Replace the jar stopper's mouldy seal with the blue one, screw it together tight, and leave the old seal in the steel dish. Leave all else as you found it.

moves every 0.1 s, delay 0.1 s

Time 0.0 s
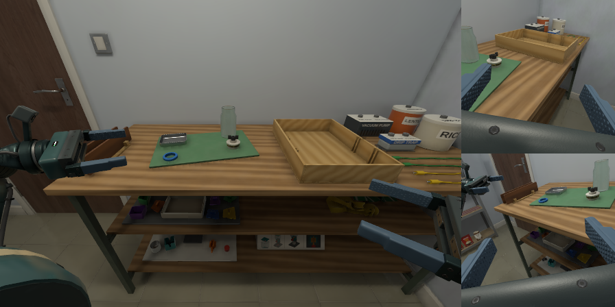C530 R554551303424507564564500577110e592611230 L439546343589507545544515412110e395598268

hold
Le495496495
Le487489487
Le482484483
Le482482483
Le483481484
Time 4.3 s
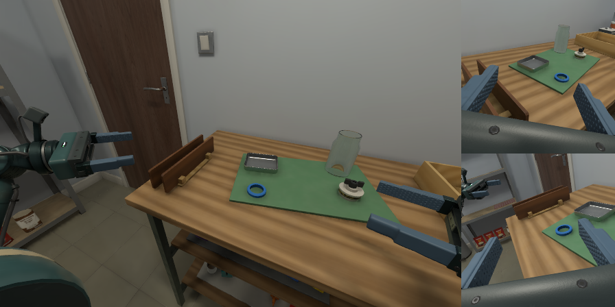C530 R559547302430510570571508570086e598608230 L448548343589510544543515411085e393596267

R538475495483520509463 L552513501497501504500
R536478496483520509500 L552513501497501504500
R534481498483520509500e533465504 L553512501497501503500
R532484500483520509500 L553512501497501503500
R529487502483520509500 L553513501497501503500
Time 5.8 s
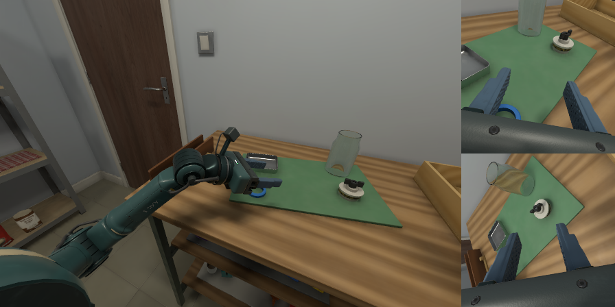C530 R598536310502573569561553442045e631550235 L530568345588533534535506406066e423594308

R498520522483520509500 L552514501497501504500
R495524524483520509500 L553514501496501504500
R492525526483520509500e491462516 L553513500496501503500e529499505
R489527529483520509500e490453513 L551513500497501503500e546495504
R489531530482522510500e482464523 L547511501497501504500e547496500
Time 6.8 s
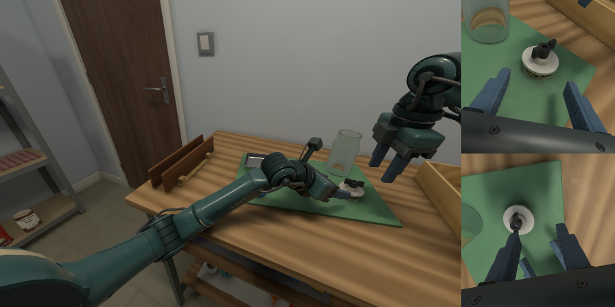C530 R588563339503600506486506401045e611531269 L573578345586544528531500405066e462591315

R496508506498503501500
hold
R500500500
hold
Le495493506
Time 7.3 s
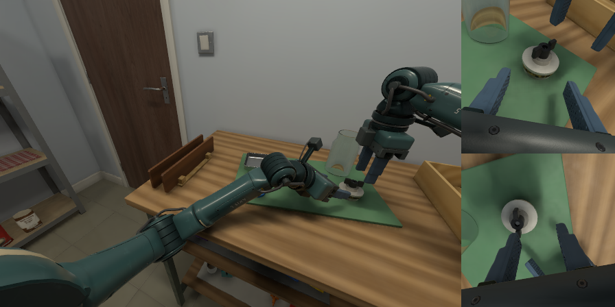C530 R585568343500600500479500402045e606532274 L573578346586544528531500405066e462591315

Le488483515
Le485475519
L500499501e485472519
Le487471517
R500500500 Le489471515
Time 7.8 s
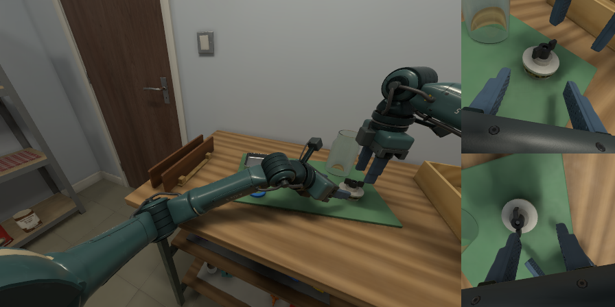C530 R585568343500600500479500402045e606532274 L573578345586544528531500405066e456582322

L499499500500500500500e490470514
Le494479509
hold
hold
hold
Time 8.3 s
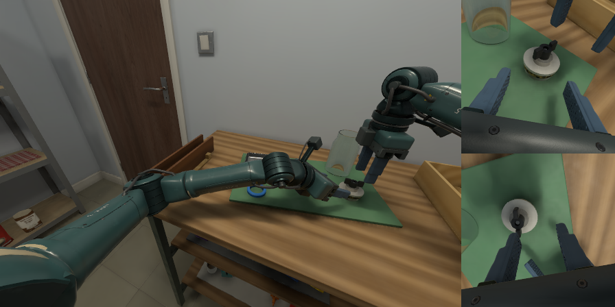C530 R585568343500600500479500402045e606532274 L573578345585544528531500405066e452570328

L509506502
L518511503
L523513503
L523513505
L521512505
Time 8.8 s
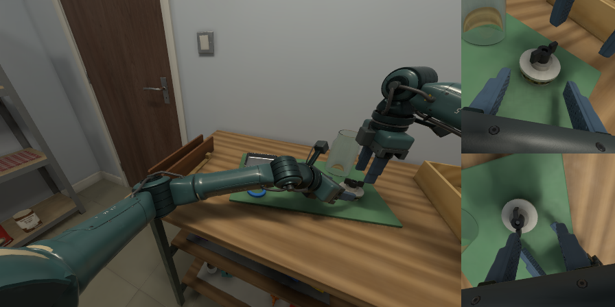C530 R585568343500600500479500402045e606532274 L579582347585544527531500405066e458571327

L518510505
L516508505
L514507504
L508504502
L502501501500501500500
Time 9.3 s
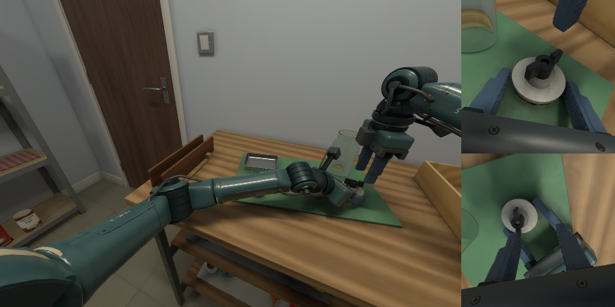C530 R585568343500600500479500402045e606532274 L589588349586544527531500405066e468572324

hold
hold
L500500500500500500480
hold
hold
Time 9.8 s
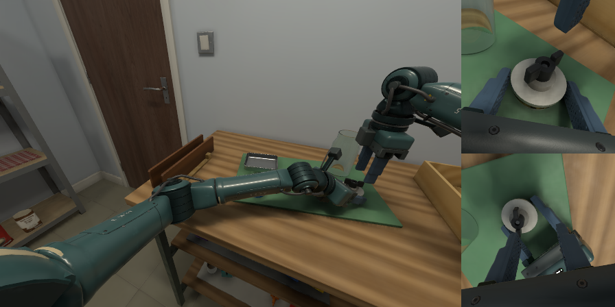C530 R585568343500600500479500402045e606532274 L589588350586544527530500405066e468572325

hold
L500500498
L497499492
R500501500 L493499485
R499509500500503500500 L492500483
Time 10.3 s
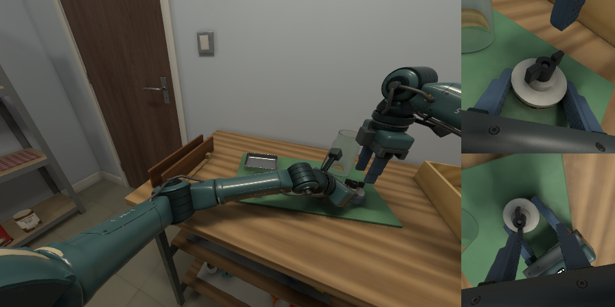C530 R585568343500600500479500402045e606532273 L589588348586544527530500405060e468572324

R498519500500505500500 L494501484e493504500
R499523500500504501500 L497500491
R499522500500503501500
R500519500
R500516500
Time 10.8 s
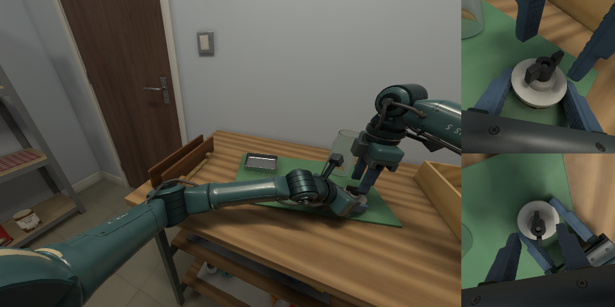C530 R584577343500600500473500404045e608537273 L586588342586544527530500405060e465574324

R500509500
hold
hold
R500500500
hold
L500500499
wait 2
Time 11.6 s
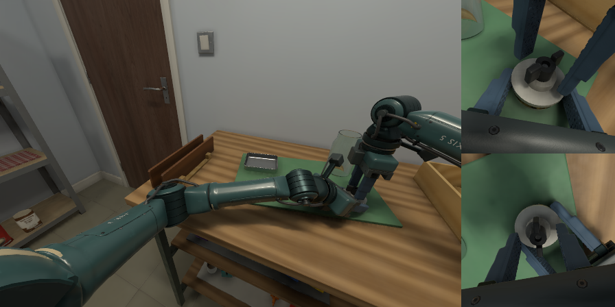C530 R584581343500600500473500404045e608539273 L586588342586544527530500405060e465574324

hold
R500500500500500500464
hold
hold
hold
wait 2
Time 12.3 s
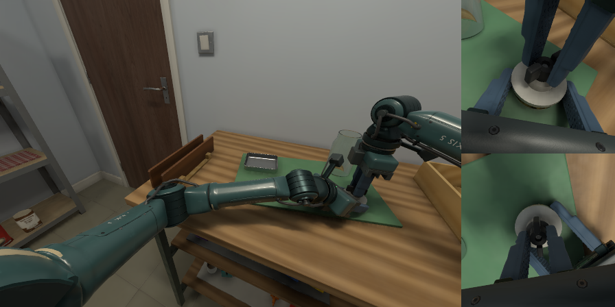C530 R584581343499600500473500404020e608539273 L586588342586544527530500405060e465574324

R500500500500489499500 L500501499
R500500500500470499500 L500502499
R500500500500456500500 L500503499
R501500501500452500500
R501500501501451500500
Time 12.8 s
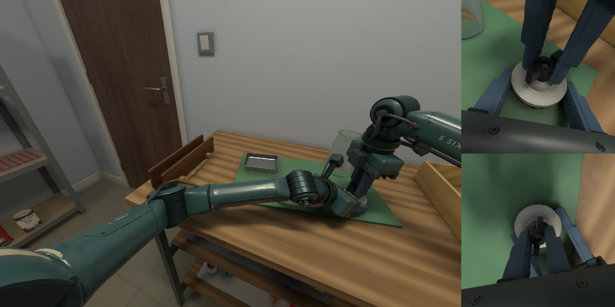C530 R584581343500600499510499401018e608539273 L586588342586544527530500405060e465575324

R501500501501451499500
R501500501501451499500
R501500501501451500500
R501500501501462500500 L500503499500500501500
R500500501501482500500
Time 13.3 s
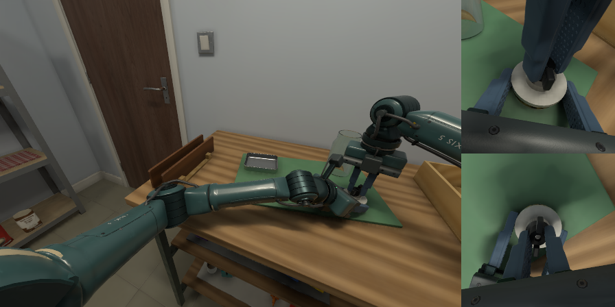C530 R585581343500600499585500447018e608539273 L586588342586543527530500405060e465575324

hold
R500500501
hold
R500500501501500500530 L500504500
hold
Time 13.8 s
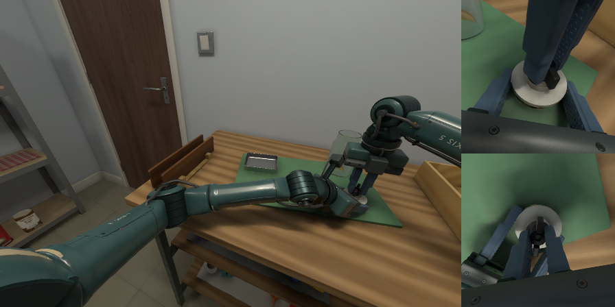C530 R585581343500600500592500462018e608539273 L586588342586543527530500405060e465575324

R502499495500496500500 L500505500
R505498486500489500500
R510498481500483500500
R516499483500481500500
R521500492500482500500
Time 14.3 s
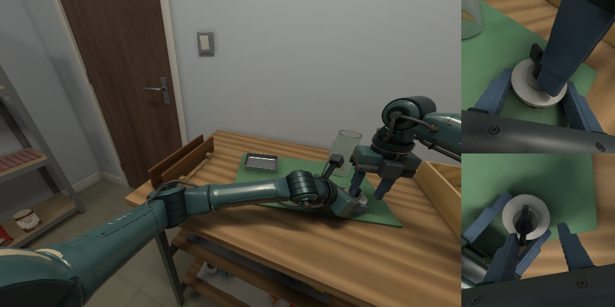C530 R589580337500600500599500483048e614539267 L587588342586543527530500405060e465575324

R524500504500482500500
R522501515499482500500
R514501524500482499500
R504500528500482499500
R496500528500481499500
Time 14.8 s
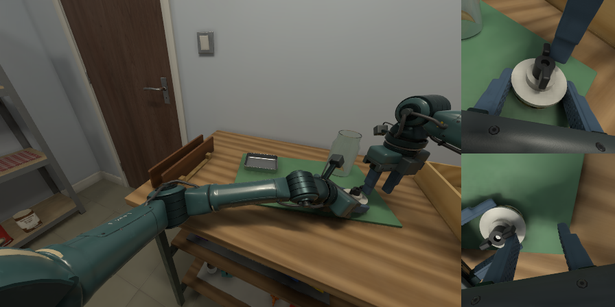C530 R597580343500600500599500514048e612539269 L587588342586543527530500405060e465575324

R486500524501481500500
R478500518501482500500 L499505500
R475500507501483500500
R476500495500483500500
R484501484500487500500
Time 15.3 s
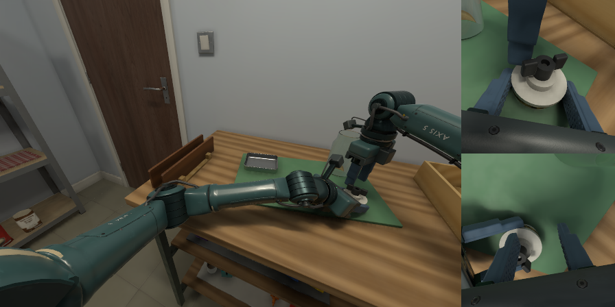C530 R588580351500600500588500547048e601537279 L586588342586543527530500405060e465575324

R495501478
R506501478500499501500
R514500481
R521500488
R525501498
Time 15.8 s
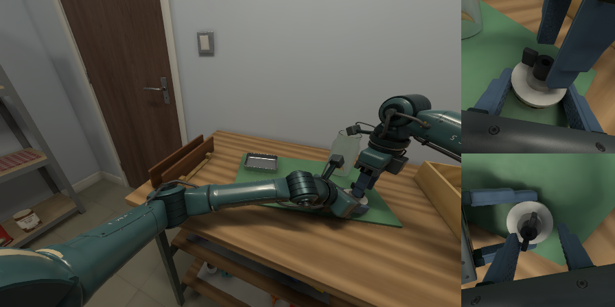C530 R589580341500600500584500554048e610539271 L587588342586543527530500405060e465575324

R522501509
R515501519
R504500524
R494500524
R485500519
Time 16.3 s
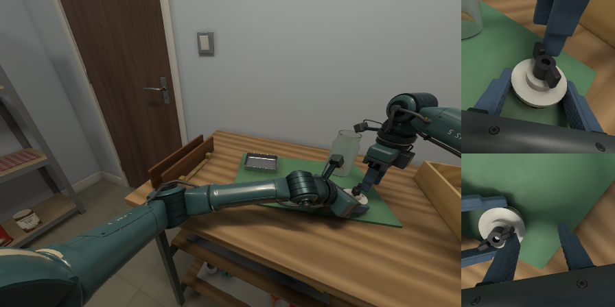C530 R596580349499600499584501554048e607538274 L587588342586543527530500405060e465575324

R478500513
R477500503
R479500491
R486500481
R497501477
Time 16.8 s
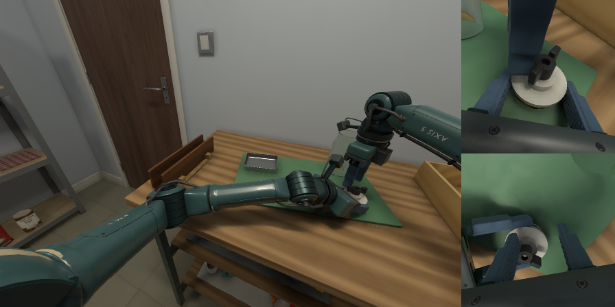C530 R585580350500600500584500554048e601538278 L586588342586543527530500405060e465575324

R508501477
R515501481
R521500489
R525500499
R521500510
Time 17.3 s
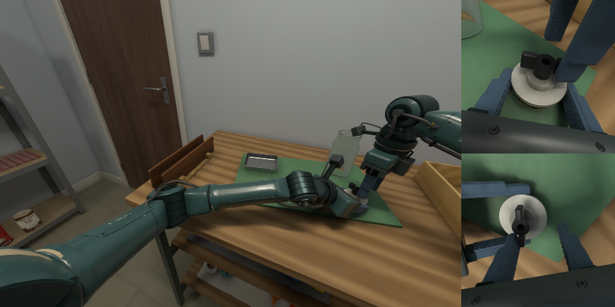C530 R593580341499600500584500554048e612539270 L587588342586543527530500405060e465575324

R514501520
R503501525
R493500523
R485500518
R478500512
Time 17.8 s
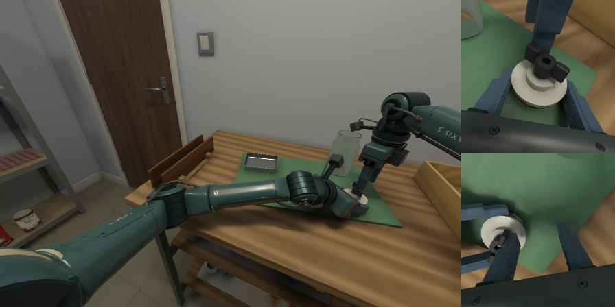C530 R594580351500600499584501554048e604538277 L587588342586543527530500405060e465575324

R477500502
R480500490
R488501481
R498501477
R508501478
